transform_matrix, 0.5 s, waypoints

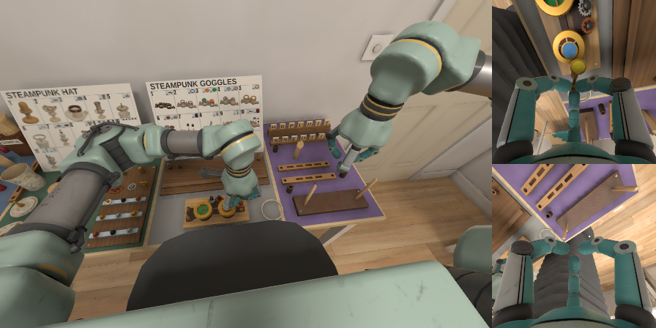R 344 -291 1035, 0 0 -100, -93 -38 0, 17, tips 0 -17 132, 14 8 133, -14 9 133. L 348 -30 901, 0 0 -100, 97 26 0, 7, tips 0 11 132, 11 -6 132, -10 -5 132. Base. Head -8 52. Camera 100 -13 1387, 61 -8 -79, -14 -99 0
right matrix: 0.380 -0.925 0.000 0.344 -0.925 -0.380 0.003 -0.291 -0.002 -0.001 -1.000 1.035; gripper: 0.017; thumb: 0.000 -0.017 0.132; index: 0.014 0.008 0.133; middle: -0.014 0.009 0.133
left matrix: -0.258 0.966 -0.002 0.348 0.966 0.258 0.003 -0.030 0.003 -0.001 -1.000 0.901; gripper: 0.007; thumb: 0.000 0.011 0.132; index: 0.011 -0.006 0.132; middle: -0.010 -0.005 0.132
base: 0.000 0.000 0.000
head: -0.140 0.907

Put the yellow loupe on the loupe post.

right matrix: 0.379 -0.925 0.000 0.344 -0.925 -0.379 0.001 -0.291 -0.001 -0.001 -1.000 1.035; thumb: 0.000 -0.016 0.132; index: 0.015 0.008 0.133; middle: -0.014 0.008 0.133
left matrix: -0.181 0.983 -0.004 0.349 0.983 0.181 -0.005 -0.030 -0.004 -0.005 -1.000 0.891; gripper: 0.000; thumb: 0.000 0.005 0.128; index: 0.001 0.000 0.124; middle: -0.001 0.000 0.125
